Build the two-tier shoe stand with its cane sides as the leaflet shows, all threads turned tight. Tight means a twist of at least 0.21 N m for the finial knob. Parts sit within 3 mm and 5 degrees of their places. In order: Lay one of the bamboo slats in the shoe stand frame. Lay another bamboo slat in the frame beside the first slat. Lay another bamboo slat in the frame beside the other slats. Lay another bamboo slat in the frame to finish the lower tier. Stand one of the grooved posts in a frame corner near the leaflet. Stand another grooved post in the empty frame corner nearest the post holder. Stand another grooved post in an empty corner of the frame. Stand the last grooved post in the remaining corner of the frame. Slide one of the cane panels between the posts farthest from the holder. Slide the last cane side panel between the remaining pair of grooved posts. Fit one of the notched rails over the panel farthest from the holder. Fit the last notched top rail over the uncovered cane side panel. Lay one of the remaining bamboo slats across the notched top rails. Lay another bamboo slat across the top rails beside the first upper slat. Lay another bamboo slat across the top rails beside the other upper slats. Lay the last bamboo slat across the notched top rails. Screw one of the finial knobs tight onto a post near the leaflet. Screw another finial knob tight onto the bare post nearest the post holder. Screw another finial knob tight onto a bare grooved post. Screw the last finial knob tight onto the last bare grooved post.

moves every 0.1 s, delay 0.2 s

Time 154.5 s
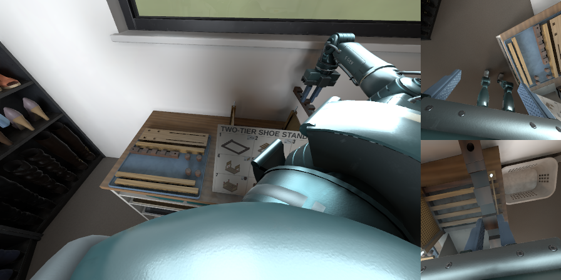C547 R611588390499600499599501486025e600542317 L384547294500600500575500566110e387503220 E458547

hold
hold
R499505494e504507493
R498511487
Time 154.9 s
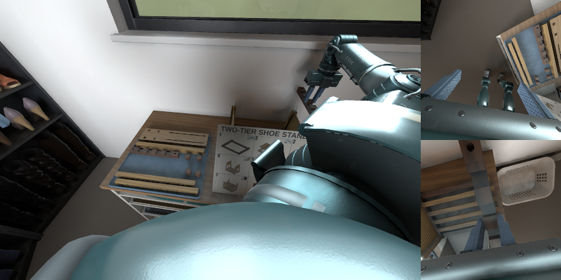C547 R613588391500600499599500484025e600541317 L384547294500600500575500566110e387503220 E458547

R497515481
R496517477
R497515480
R498510487
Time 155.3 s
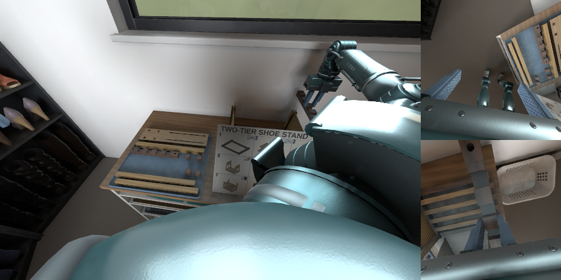C547 R612593384500600500599500485025e605546309 L384547294500600500575500566110e387503220 E458547

R499508494
R499508498
R500508500
R500509500
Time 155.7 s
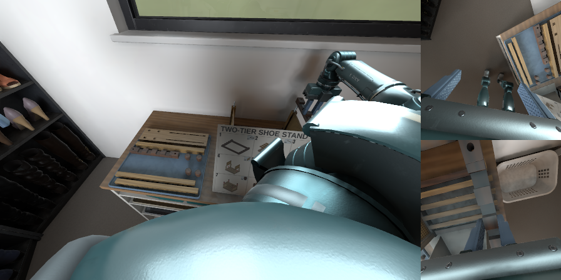C547 R611599380500600499599500485025e607547305 L384548294500600500575500566110e387503220 E458547

R500508500
R500505500
hold
R500501500
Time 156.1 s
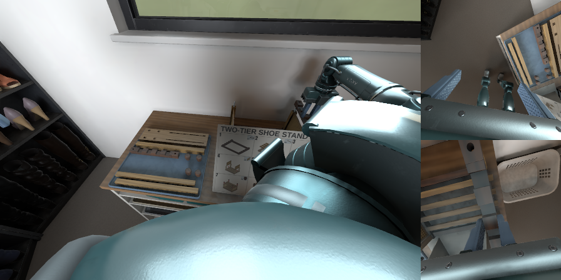C547 R611602380500600499599500485025e607548305 L384547294500600500575500566110e387503220 E458547

hold
hold
R500508500e499505500
R500517500
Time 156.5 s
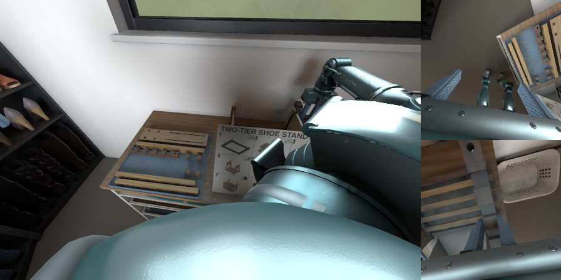C547 R611603380500600499599500484025e607548305 L384547294500600500575500566110e387503220 E458547

R500518500
R500513500
R500507500
hold
